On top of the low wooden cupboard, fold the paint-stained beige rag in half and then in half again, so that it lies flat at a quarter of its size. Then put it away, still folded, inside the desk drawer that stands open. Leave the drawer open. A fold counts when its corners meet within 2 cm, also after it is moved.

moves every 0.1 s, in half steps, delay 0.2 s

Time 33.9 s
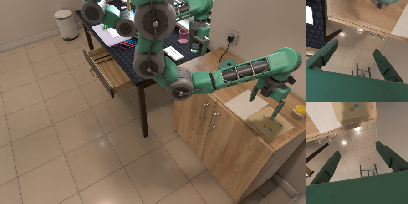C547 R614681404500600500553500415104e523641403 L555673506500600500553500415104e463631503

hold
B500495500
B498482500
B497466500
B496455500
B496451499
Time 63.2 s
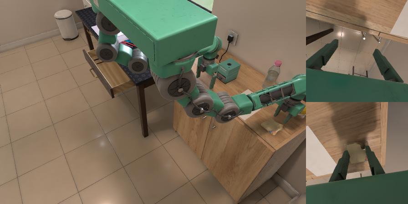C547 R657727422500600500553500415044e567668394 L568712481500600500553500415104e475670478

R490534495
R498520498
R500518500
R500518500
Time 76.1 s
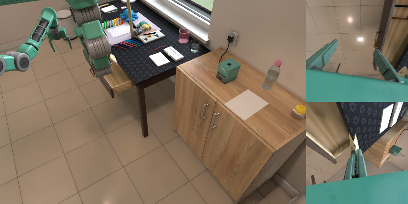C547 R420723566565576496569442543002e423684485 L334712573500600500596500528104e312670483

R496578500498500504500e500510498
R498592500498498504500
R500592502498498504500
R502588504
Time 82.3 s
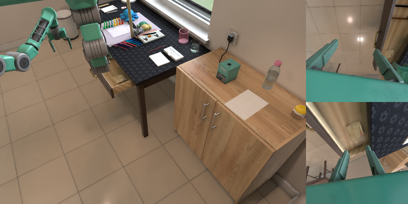C547 R411738570540590481582474552046e419686493 L334712573500600500596500528104e312670483

hold
hold
hold
hold
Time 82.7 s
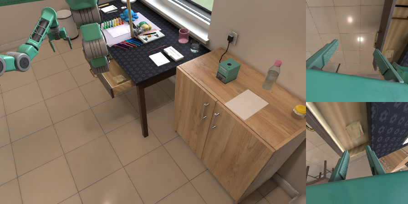C547 R411737570540590481582474552046e419685493 L334712573500600500596500528104e312670483

hold
hold
hold
hold
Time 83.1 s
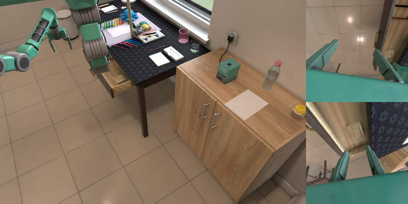C547 R411738570540590481582474552046e419685493 L334712573500600500596500528104e312670483

done
